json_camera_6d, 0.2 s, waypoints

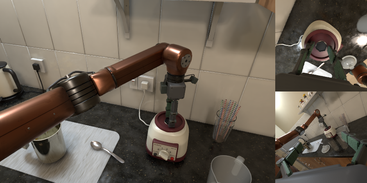R 233 300 150, -20 -46 86, 92 22 33, 138. L 136 109 764, 0 85 53, 5 53 -85, 53. Camera 672, 1 -84 -53
{"right": {"position": [0.233, 0.300, 0.150], "rotation": [0.346, -0.857, -0.382, 0.918, 0.223, 0.329], "gripper": 0.138}, "left": {"position": [0.136, 0.109, 0.764], "rotation": [0.999, -0.026, 0.045, 0.052, 0.531, -0.846], "gripper": 0.053}}

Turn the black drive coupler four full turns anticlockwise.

{"right": {"position": [0.233, 0.300, 0.150], "rotation": [0.345, -0.857, -0.383, 0.918, 0.223, 0.329], "gripper": 0.138}, "left": {"position": [0.136, 0.108, 0.764], "rotation": [0.999, -0.025, 0.043, 0.050, 0.531, -0.846], "gripper": 0.053}}
